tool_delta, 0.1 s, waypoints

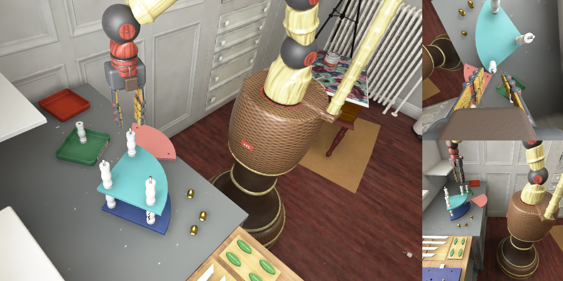R -158 575 641, 0 100 0, -86 0 -51, 44. Base. Camera 1628, 10 70 71, 99 -14 0

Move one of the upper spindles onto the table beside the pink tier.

R500499506499500500500
